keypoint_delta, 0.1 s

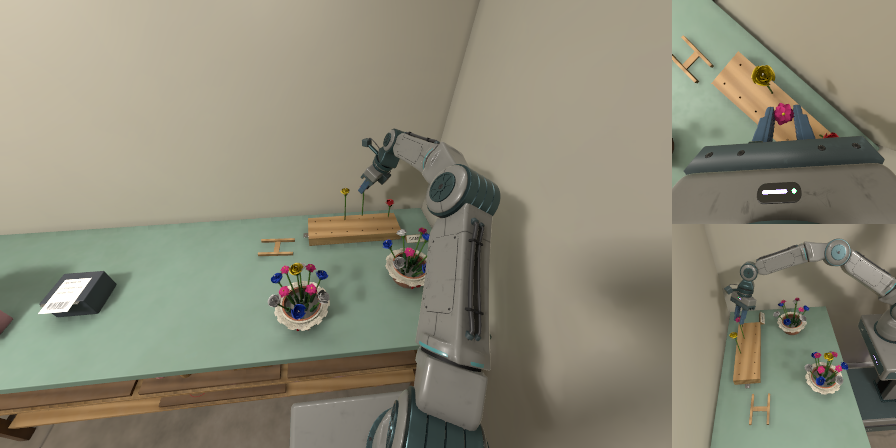R 104 534 794, -36 89 29, 62 -1 79, 26. Base. Camera 736, 0 67 75, 100 0 0

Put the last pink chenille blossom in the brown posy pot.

R515460463510504495501504488 B500500500
